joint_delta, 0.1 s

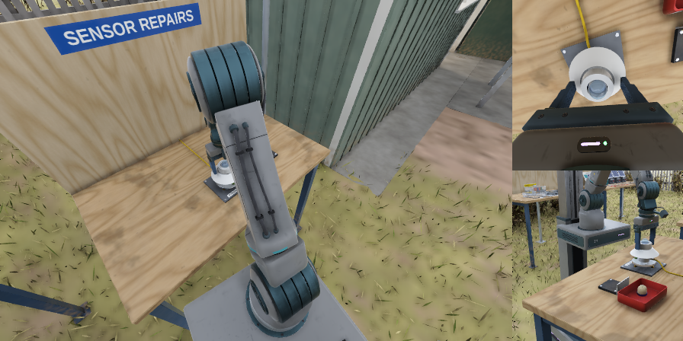R joints 1 28 -11 109 7 44 -18, 530 -83 105, 0 0 -100, 3 -100 0, 85. Torso joints 545. Base. Camera -9 108 695, 57 -35 -74, -53 -85 0

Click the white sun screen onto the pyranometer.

R498486498495496520503500 B500500500
